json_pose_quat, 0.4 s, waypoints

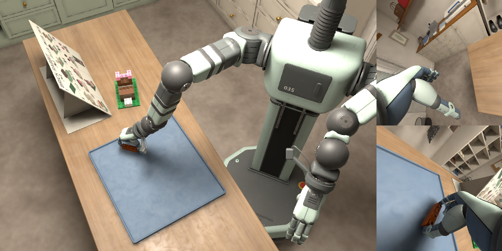R 375 -536 28, -1 0 -100, 14 -99 0, 41, tips 13 4 105, 13 78 105, 5 37 63, -8 34 55. L 571 91 390, 0 0 -100, -100 0 0, 81, tips 13 10 103, 18 -89 104, 3 -89 105, -11 -90 102. Base. Camera 996 -12 1280, -53 -23 -82, -41 91 0
{"right": {"position": [0.375, -0.536, 0.028], "rotation": [0.001, -0.998, -0.070, 0.004], "gripper": 0.041, "thumb": [0.013, 0.004, 0.105], "index": [0.013, 0.078, 0.105], "middle": [0.005, 0.037, 0.063], "ring": [-0.008, 0.034, 0.055]}, "left": {"position": [0.571, 0.091, 0.390], "rotation": [0.001, 0.707, -0.707, -0.001], "gripper": 0.081, "thumb": [0.013, 0.010, 0.103], "index": [0.018, -0.089, 0.104], "middle": [0.003, -0.089, 0.105], "ring": [-0.011, -0.090, 0.102]}, "base": [0.000, 0.000, 0.000]}

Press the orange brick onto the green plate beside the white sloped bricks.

{"right": {"gripper": 0.024, "thumb": [0.014, 0.034, 0.101], "index": [0.015, 0.047, 0.102], "middle": [0.005, 0.037, 0.059], "ring": [-0.008, 0.034, 0.052]}, "left": {"position": [0.571, 0.092, 0.390]}, "base": [0.000, 0.000, -0.001]}
